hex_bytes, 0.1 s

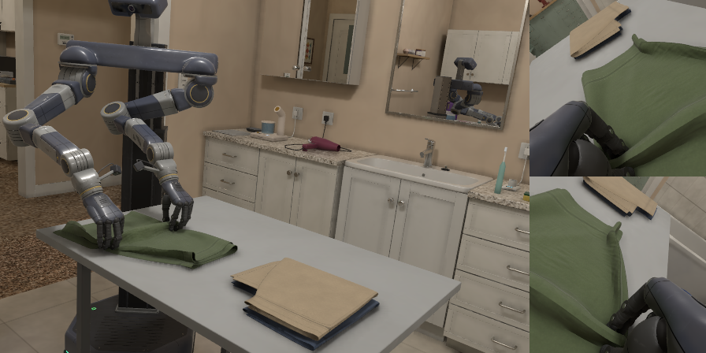R -364 507 1253, 8 99 9, 79 -1 -61, 15, tips 16 23 125, 21 49 125, 4 56 125, -13 47 122, -28 50 109. L -236 506 1417, -7 99 -10, -79 1 61, 11, tips 15 -25 125, 21 -49 125, 4 -53 126, -13 -50 122, -28 -49 109. Base. Camera 1326, 2 22 97, 100 -9 0

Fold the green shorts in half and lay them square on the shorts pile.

7FB7FE7FC800800800FF881C8BF79F7F57947C88067C57E4800800800800800800800800800800800800FFF8057A17E77FC8417F1800800800800800800800800800800800800
